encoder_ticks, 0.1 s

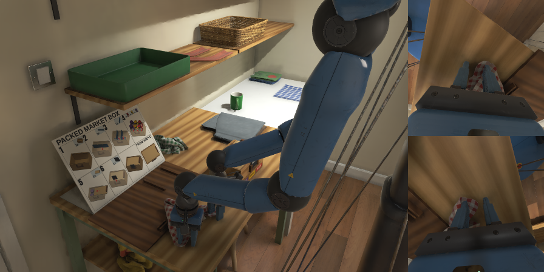R joints -36 14 57 -1 -71 -33, 414 27 16, 2 -1 -100, -94 35 -2, 34. L joints -5 2 72 0 -74 -66, 431 186 18, 1 0 -100, 95 32 2, 33. Torso joints 837. Base. Camera 6 806 815, 44 -76 -48, -86 -51 0
1633,2204,2699,2037,1246,1672,34,1990,2076,2871,2044,1206,1293,33,837,0,0,2048

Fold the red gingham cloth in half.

1633,2207,2689,2037,1254,1673,34,1990,2079,2858,2044,1217,1293,33,837,0,0,2048
